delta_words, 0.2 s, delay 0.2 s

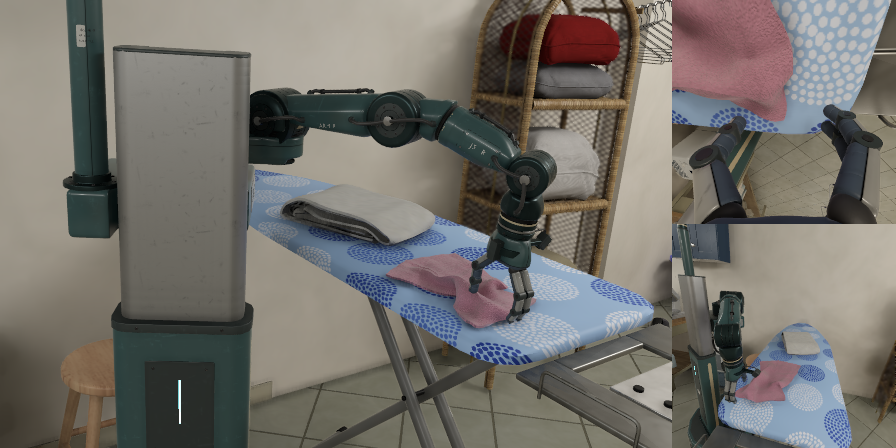R 289 432 1050, -10 99 14, 57 17 -80, 78, tips 0 -47 123, 10 46 123, -10 46 123. Camera 1385, 2 29 96, 100 -6 0

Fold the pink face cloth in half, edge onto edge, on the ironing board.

R right 1 up 49 away 6 tipnear 3 tipright 3 open 1t500500500i500501500m500500500
